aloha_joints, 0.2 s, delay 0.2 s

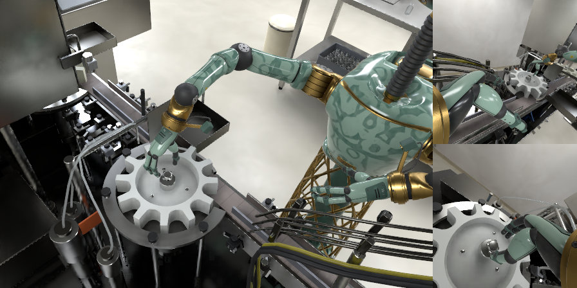R joints 113 55 64 69 99 54 -157, 516 -324 1049, -5 14 -99, 99 -13 -7, 42, tips 13 12 104, 18 67 105, 3 66 105. L joints 141 57 58 133 103 25 -93, 338 18 1172, -19 -79 -59, -98 18 8, 81, tips 13 10 103, 18 -89 104, 3 -89 105. Torso joints 749. Camera 859 96 1757, -53 -41 -75, -69 72 9
[2.469, 0.996, 1.009, 2.319, 1.802, 0.428, -1.623, 1.00, 0.013, 0.010, 0.103, 0.018, -0.089, 0.104, 0.003, -0.089, 0.105, 1.965, 0.966, 1.111, 1.204, 1.732, 0.945, -2.748, 0.52, 0.013, 0.012, 0.104, 0.018, 0.067, 0.105, 0.003, 0.066, 0.105, 0.749]

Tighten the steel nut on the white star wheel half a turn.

[2.468, 0.995, 1.010, 2.317, 1.804, 0.428, -1.625, 1.00, 0.013, 0.010, 0.103, 0.018, -0.089, 0.104, 0.003, -0.089, 0.105, 1.947, 0.953, 1.113, 1.181, 1.744, 0.940, -2.779, 0.52, 0.013, 0.012, 0.105, 0.018, 0.067, 0.105, 0.003, 0.066, 0.105, 0.749]
